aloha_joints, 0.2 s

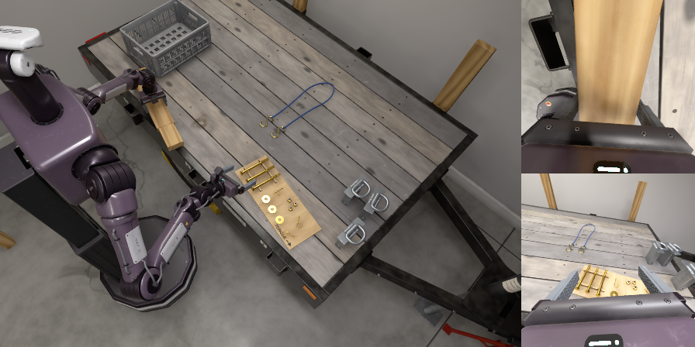R joints -30 42 -15 119 19 -22 19, 481 -268 1028, 91 3 -40, 12 -97 21, 110. L joints 19 18 15 45 -29 -66 83, 488 427 789, 0 0 -100, 97 -24 0, 92. Torso joints 911. Base. Camera 58 -777 2246, 35 34 -88, 74 -67 4
[0.339, 0.314, 0.254, 0.783, -0.506, -1.149, 1.448, 0.84, -0.518, 0.733, -0.259, 2.074, 0.331, -0.381, 0.335, 1.00, 0.911, 0.000, 0.000, 0.000]

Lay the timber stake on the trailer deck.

[0.341, 0.254, 0.226, 0.825, -0.430, -1.186, 1.523, 0.74, -0.520, 0.733, -0.259, 2.074, 0.331, -0.379, 0.336, 1.00, 0.912, 0.000, 0.000, 0.000]
